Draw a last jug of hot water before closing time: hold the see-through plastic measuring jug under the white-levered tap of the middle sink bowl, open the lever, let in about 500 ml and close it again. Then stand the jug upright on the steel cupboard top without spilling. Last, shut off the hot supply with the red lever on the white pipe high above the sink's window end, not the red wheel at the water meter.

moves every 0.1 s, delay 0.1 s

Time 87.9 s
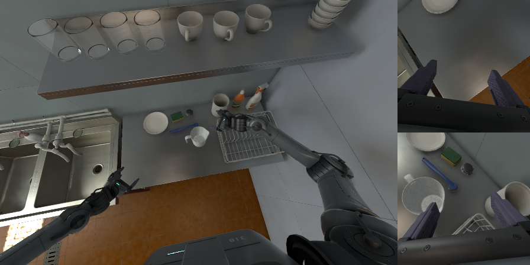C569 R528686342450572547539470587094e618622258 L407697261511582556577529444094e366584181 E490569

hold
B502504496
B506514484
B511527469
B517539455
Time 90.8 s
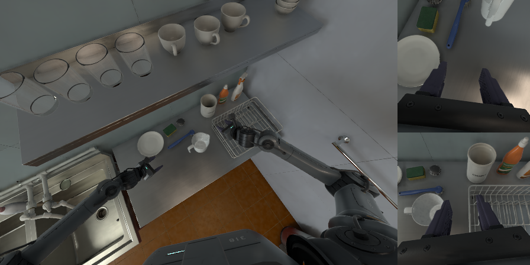C569 R538673326468572561580487558045e629620245 L444707280535581548568513428060e379615190 E490569

R510487483499515506500 L543511524498507494500
R510487483499515506500 L543511522498508494500
R510487484499515506500 L543510522499507494500
R509489487500513505500 L539509520499506495500
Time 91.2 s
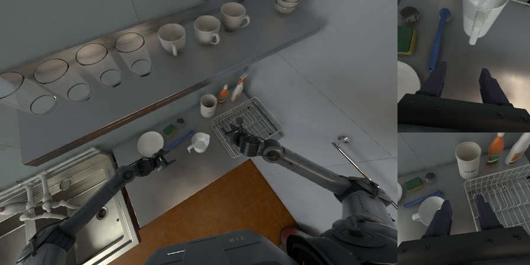C569 R543667318477570567594497535045e634618238 L466712291549577540559504420060e392630205 E490569

R507492490500509504500 L535509517498506496500
R503496495500505502500 L525506513499504497500
L516504509499502498500
L506502503499501499500
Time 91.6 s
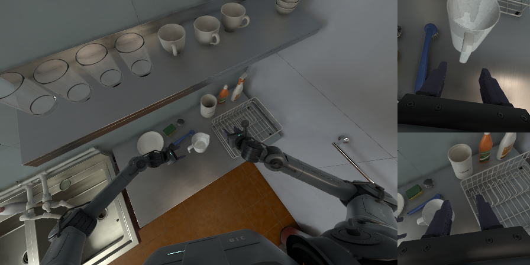C569 R545664315481570569597500526045e635617236 L477715297555576536554500416060e400634213 E490569

L502500502
hold
hold
L504504502500500500485
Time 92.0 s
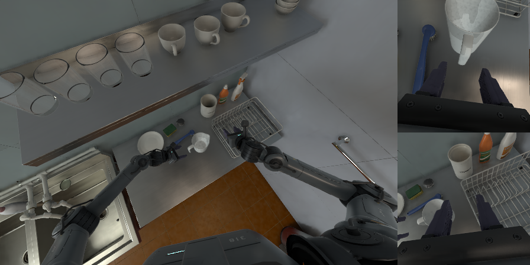C569 R545665315481570569597500526045e635617236 L478715298555576535554500416060e401634215 E490569

L508509505
L514513509
L516516511
L518518511
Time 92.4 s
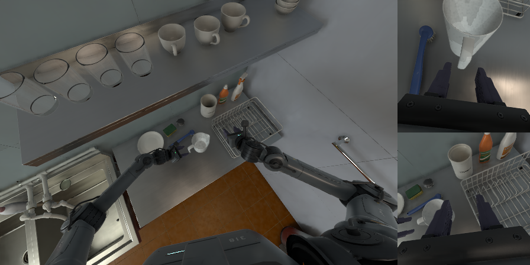C569 R545665315481570569597500526045e635617236 L484721301556575535554499416045e408637219 E490569

L518518511
L518518511
L517517511e520502518
L513513509
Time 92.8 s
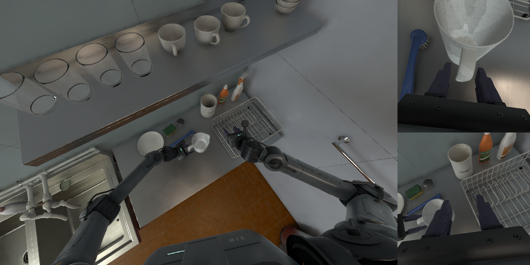C569 R545664315481570569597500526045e635617236 L492729306556575535554499416045e417639226 E490569

L508509506
L504505502
hold
hold
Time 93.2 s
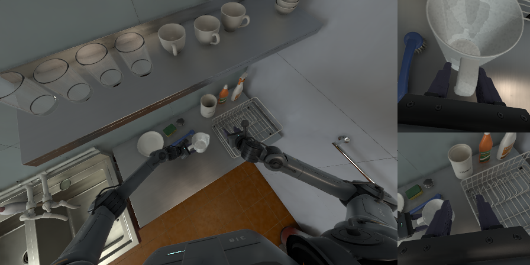C569 R545664315481570569597500526045e635617236 L494731308555575535554500416045e421639229 E490569

L499500500500500500460
L500500500500500500460
L500500500500500500460
hold
L500500500500500500462
hold
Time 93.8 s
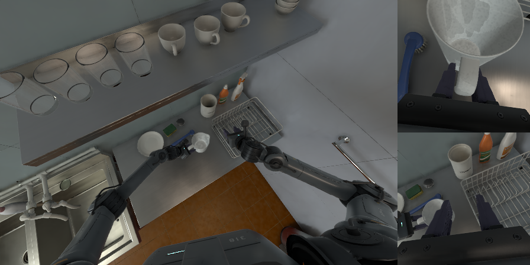C569 R545664315481570569597500526045e635617236 L494731308555576535554500416026e421639229 E490569

hold
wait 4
L500493501
L500485500
L500474500
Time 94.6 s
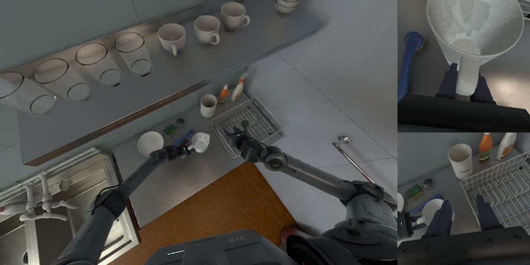C569 R545664315481570569597500526045e635617236 L494730307555576535554500416026e420639228 E490569

L499467497501499499500
L496465490501495499500
L493469480500491500500
R500500499 L491479472500488500500
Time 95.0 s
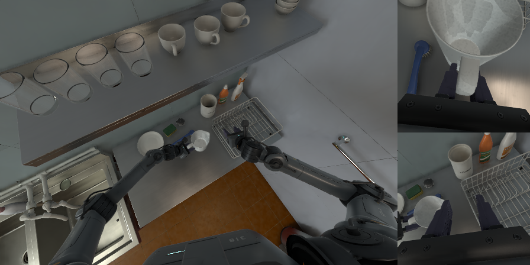C569 R545664315481569569596500526045e635617236 L493717306554576537557500418026e412637224 E490569

L489487468500485499500
L488492464500484499500e485502455
L487495464501484500500
L488496465501484500500
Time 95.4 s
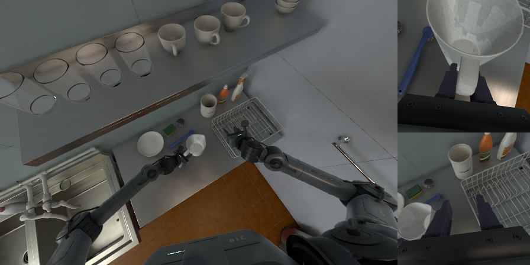C569 R545664315481570569596500526045e635617236 L487710290543576549575500434026e402637202 E490569

L488496466500484499500
L488496467500485499500
L489496469501486500500
L491497477501489500500
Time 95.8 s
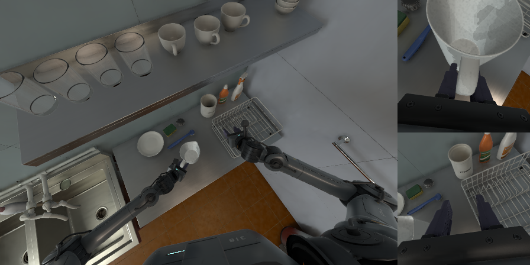C569 R545664315481570569596500526045e635617236 L482708276532576557588499452026e399636190 E490569

L494498485500493500500
L497499494500496500500
L500500498
hold
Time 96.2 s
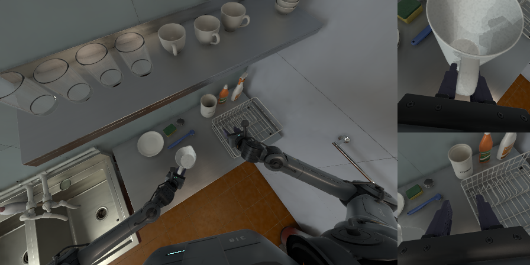C569 R545664315481570569596500526045e635617236 L479707269524576560593500463026e399635183 E490569

hold
hold
L500500500501500500500
B499501500
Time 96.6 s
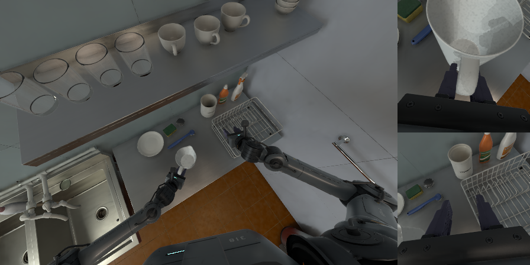C569 R545664315481570569597500526045e635617236 L480707269524576561593500463026e399635184 E490569

B498505501
B495512503
B492519504
B489525504
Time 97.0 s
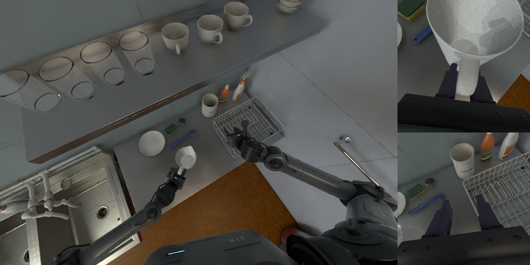C569 R545664315481570569596500526045e635617236 L480708269524576561593500463026e399636183 E490569

B487531505
L499499500 B485537507
B483542508
B480546508
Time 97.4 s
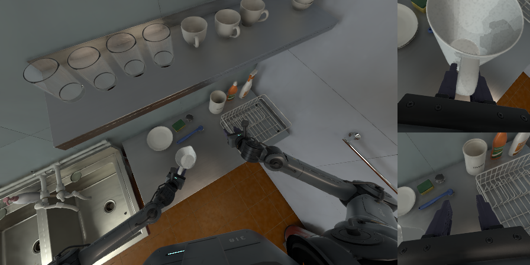C569 R545664315481570569596500526045e635617236 L480707269524576561593500463026e399635183 E490569

B478551509
B477555510
B476558510
B474560510
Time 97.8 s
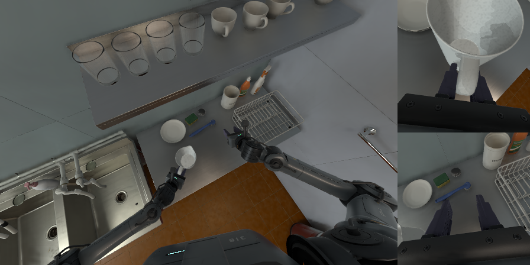C569 R545664315481570569596500526045e635617236 L480707269524576561593500463026e399635183 E490569

B473563511
B473565512
B472566512
B472565512
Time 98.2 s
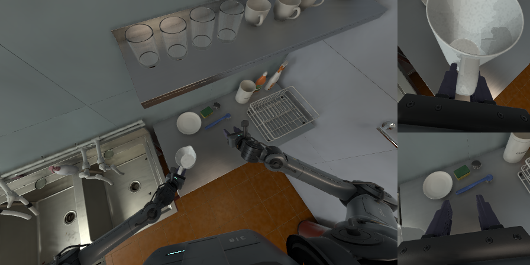C569 R545664315481570569597500526045e635617236 L479707269524576561593500463026e399635183 E490569

B472565511
B473564511
B473563511
B474560511
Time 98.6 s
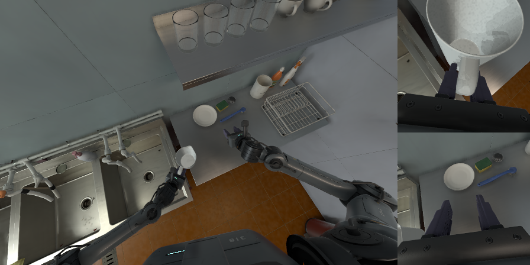C569 R545664315481570569597500526045e635617236 L479707269524576561593500463026e399635183 E490569

B476557511
B477554510
B479551509
B481546508
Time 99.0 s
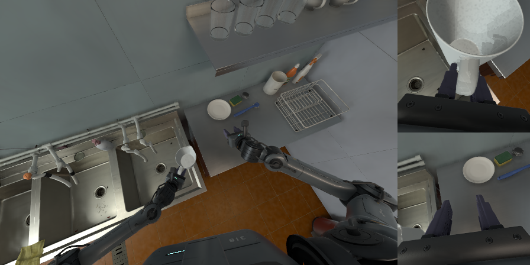C569 R545664315481570569597500526045e635617236 L479707269524576561593500463026e399635184 E490569

B483541507
B485536506
B487531506
B489524505
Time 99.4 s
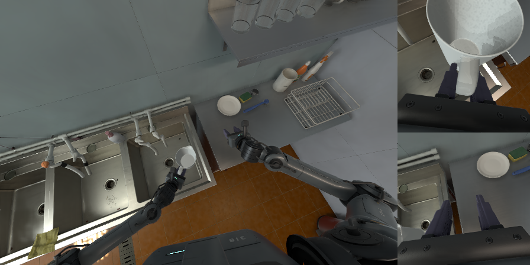C569 R545664315481570569597500526045e637617237 L479707269524576561593500463026e401635185 E490569

B492518503
B495512502
B498506501
B500503501
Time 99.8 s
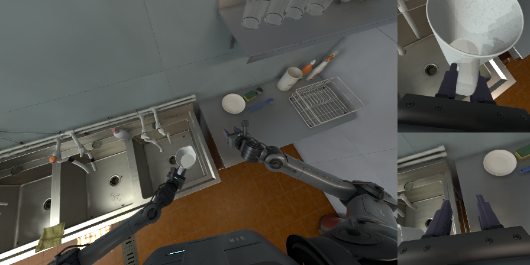C569 R544664315481570569597500526045e635617236 L479707269524576561593500463026e399635184 E490569

B500507501
B500514502
B500522503
B500529504
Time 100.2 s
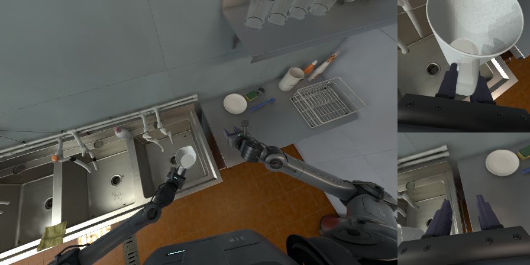C569 R545664315481570569596500526045e635617236 L480707269524576561593500463026e399635183 E490569

B500535505
B500541506
B500546507
B500551508
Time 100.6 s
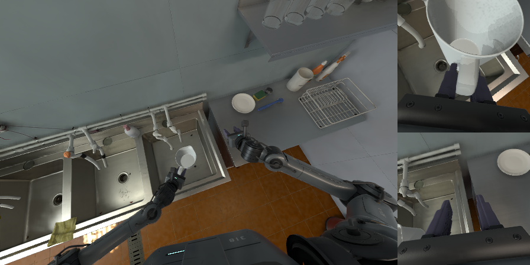C569 R545664315481570569596500526045e638617236 L480707269524576561593500463026e402635184 E490569

B500556509
B499560509
B499563510
B500566510
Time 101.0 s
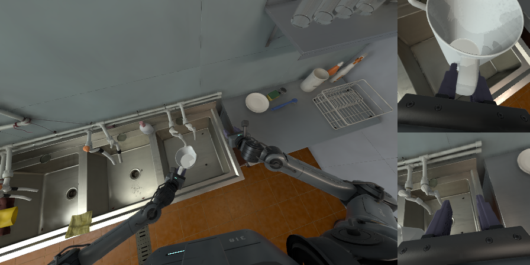C569 R545664315481570569596500526045e635617236 L480707269524576561593500463026e399635183 E490569

B500568511
B499570511
B499571511
B500571511
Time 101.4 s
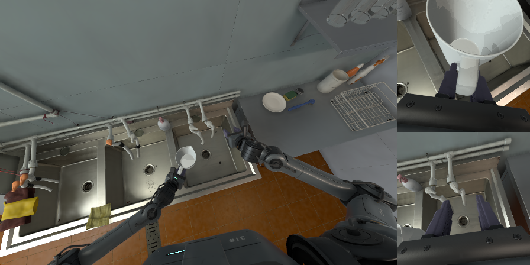C569 R545664315481570569596500526045e635617236 L480707269524576561593500463026e399635184 E490569

B500570511
B500570510
B499568510
B499565510
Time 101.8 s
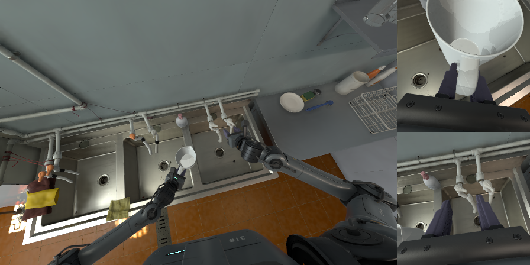C569 R545664315481570569597500526045e635617236 L479707269524576561593500463026e399635183 E490569

B500562510
B500559509
B500555508
B500550508
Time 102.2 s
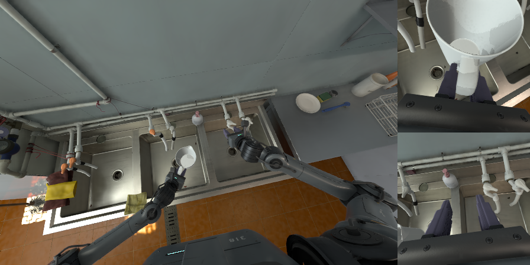C569 R545664315481570569597500526045e635617236 L479707269524576561593500463026e399635184 E490569

B500545507
B500539506
B500533505
B500527504
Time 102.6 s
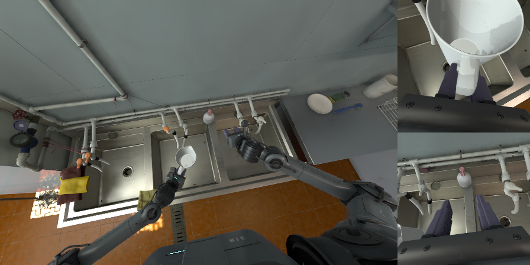C569 R544664315481570569597500526045e637617236 L479707269524576561593500463026e401635184 E490569

B500521503
B500514502
B500506501
hold
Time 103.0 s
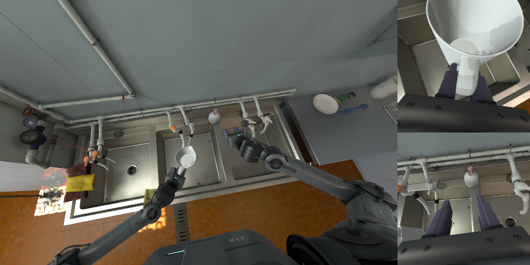C569 R544664315481570569597500526045e635617236 L479707269524576561593500463026e399635184 E490569

hold
hold
hold
L500500500
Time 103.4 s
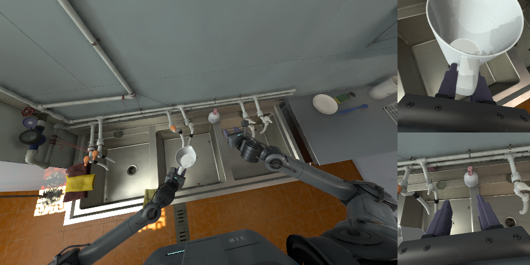C569 R545664315481570569597500526045e635617236 L480707269524576561593500463026e399635183 E490569

R500504500e500504500 L500504500e500504500
R500510500e500510500 L500510500e500510500
R500516500e500517500 L500515500e500516500
R500522500e500520500 L500521500e500520500
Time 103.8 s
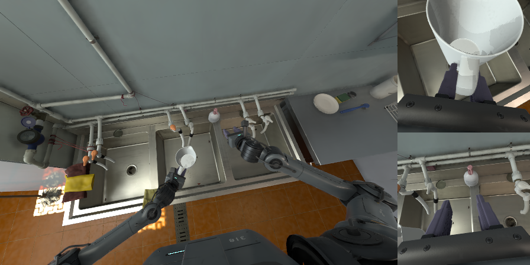C569 R545665315481570569597500526045e635617236 L480708269524576561593500463026e400636184 E490569

R500527500e500522500 L500526500e501522500
R500525500e500522500 L500525500e501522500
R500521500e500521500 L500520500e500521500
R500519500e500520500 L500518500e500520499
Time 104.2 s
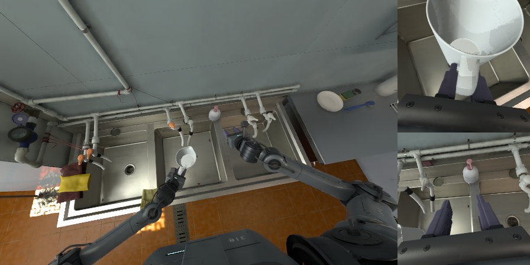C569 R545666315481570569596500526045e635617236 L480709269524576561593500463026e400636184 E490569

R500520500e500520500 L500519500e500520499
R500520500e500520500 L500519500e500520500
R500519500e500520500 L500519501e500520500
R500520500e500520500 L500520501e500520500
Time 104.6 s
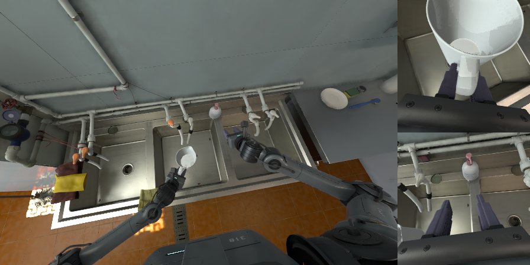C569 R545666315481570569596500526045e635617236 L480709269524576561593500463026e400636184 E490569

R500520500e500520500 L500520500e500520500
R500520500e500520500 L500519499e499520500
R500519500e500521500 L500519500e499520500
R500517500e500521500 L500517500e499520499
